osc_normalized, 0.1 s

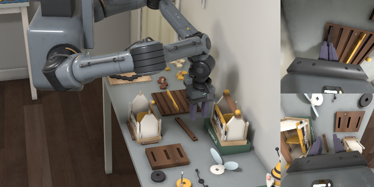R 521 -166 172, 0 0 -100, -91 -41 0, 38. L 543 165 26, 0 0 -100, -97 -25 0, 6. Base. Camera 309 -1598 1165, 0 85 -53, 100 2 2

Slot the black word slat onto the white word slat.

[0.000, 0.000, 0.000, 0.000, 0.000, 0.000, 0.19, 0.001, 0.001, 0.040, 0.000, 0.000, 0.000, 1.00, 0.000, 0.000, 0.000]
